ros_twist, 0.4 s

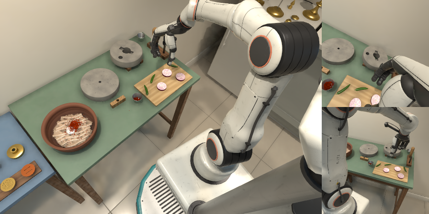R 557 -83 189, -22 11 -97, 97 12 -21, 66, tips 21 22 177, 34 110 178, 9 110 178, -14 57 94, -31 55 85. Base. Camera 8 381 886, 39 -37 -84, -55 -83 11

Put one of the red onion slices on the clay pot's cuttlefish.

twist: {linear: {x: 0.052, y: -0.182, z: 0.078}, angular: {x: -0.22, y: -0.34, z: -0.03}}
gripper: {position: 0.066}
thumb: {thumb_x: 0.000, thumb_y: 0.000, thumb_z: 0.000}
index: {index_x: 0.000, index_y: 0.000, index_z: 0.000}
middle: {middle_x: 0.000, middle_y: 0.000, middle_z: 0.000}
ring: {ring_x: 0.000, ring_y: 0.000, ring_z: 0.000}
little: {little_x: 0.000, little_y: 0.000, little_z: 0.000}
cmd_vel: {linear: {x: 0.000, y: 0.000}, angular: {z: 0.000}}
